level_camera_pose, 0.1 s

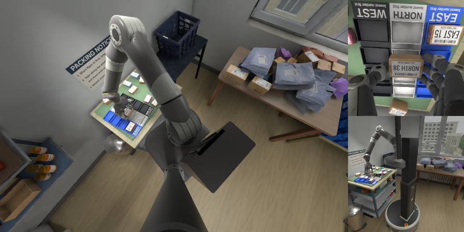R -388 883 389, 0 100 0, -45 0 -89, 77, tips 0 -51 176, 30 48 178, 0 49 178, -30 48 178. Base. Camera 983, 0 93 36, 100 0 0
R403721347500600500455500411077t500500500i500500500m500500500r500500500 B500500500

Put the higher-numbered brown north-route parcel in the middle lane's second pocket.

R403724347500600500455500411062t500506499i500496500m500496500r500496500
